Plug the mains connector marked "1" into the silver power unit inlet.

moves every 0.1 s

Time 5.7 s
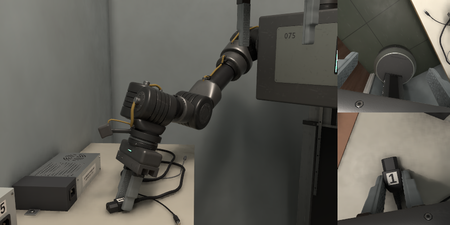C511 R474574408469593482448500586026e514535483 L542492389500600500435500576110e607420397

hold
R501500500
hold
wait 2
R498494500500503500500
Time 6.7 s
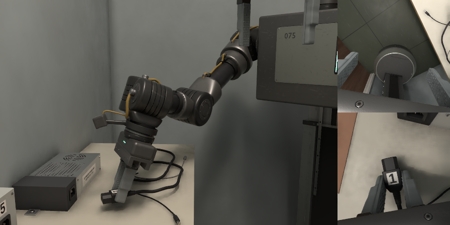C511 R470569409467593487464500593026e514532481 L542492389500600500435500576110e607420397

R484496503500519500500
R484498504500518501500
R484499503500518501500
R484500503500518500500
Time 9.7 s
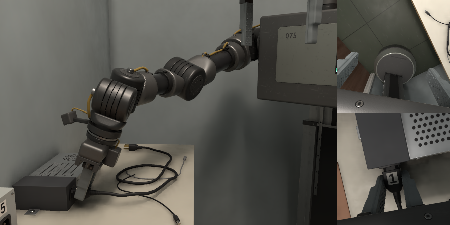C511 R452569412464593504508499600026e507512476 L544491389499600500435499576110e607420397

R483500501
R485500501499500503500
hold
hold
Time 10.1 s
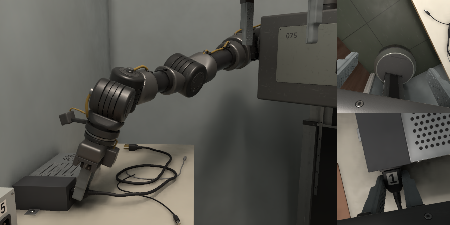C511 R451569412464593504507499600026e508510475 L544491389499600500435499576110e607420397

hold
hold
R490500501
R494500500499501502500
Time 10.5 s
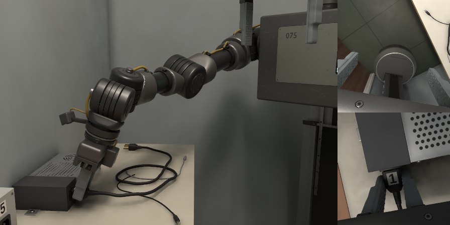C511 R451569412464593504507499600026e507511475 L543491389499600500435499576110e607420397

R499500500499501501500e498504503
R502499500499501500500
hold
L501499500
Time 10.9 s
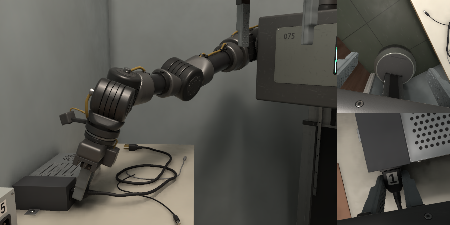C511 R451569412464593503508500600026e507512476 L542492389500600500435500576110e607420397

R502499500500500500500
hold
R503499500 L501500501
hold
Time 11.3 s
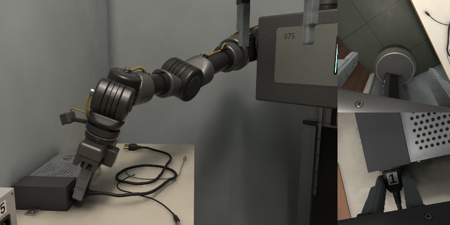C511 R451569412464593503508500600026e507512476 L542492389500600500435500576110e607420397

hold
R502500500500500499522
hold
hold
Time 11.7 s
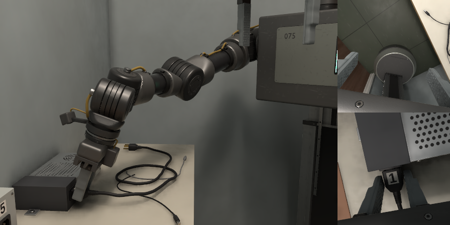C511 R451569412465593503508500600040e507512476 L543492389500600500435500576110e607420397

R502499500
hold
hold
R503494500
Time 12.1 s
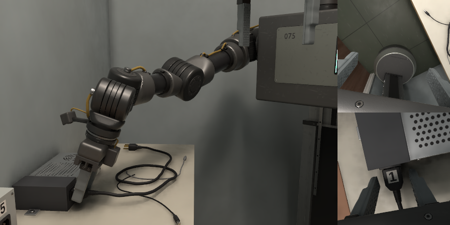C511 R451569412465594503508500600048e507512476 L542492389500600500435500576110e607420397

R509481499
R516468499
R523458498
R526457498
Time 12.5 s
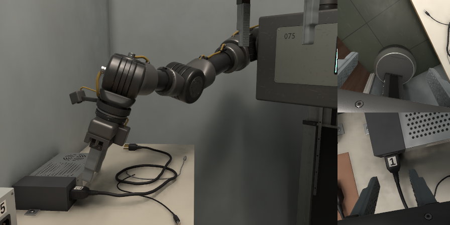C511 R458555411465594502507500600048e508514476 L542492389500600500435500576110e607420397

R527461498
R521474500
R510487500
hold
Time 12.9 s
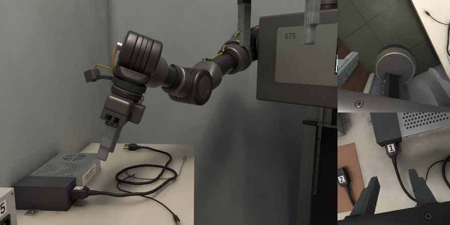C511 R465546411465594502508500600048e513517473 L543492389500600500435500576110e607420397

hold
hold
hold
hold
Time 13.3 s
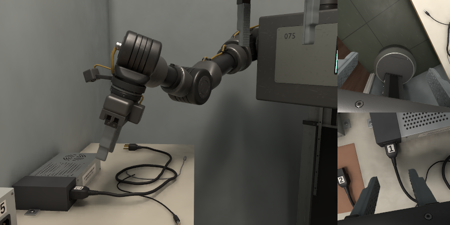C511 R465546411465594503508500600048e513516473 L542492389500600500435500576110e607420397

hold
hold
hold
hold
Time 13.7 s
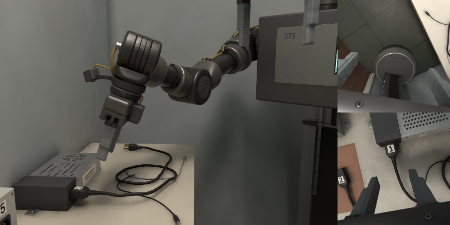C511 R465546411465594503508500600048e513516473 L542492389500600500435500576110e607420397

hold
hold
hold
hold
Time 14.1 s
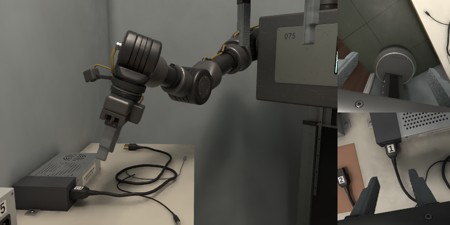C511 R465546411465594503508500600048e513516473 L543492389500600500435500576110e607420397

done
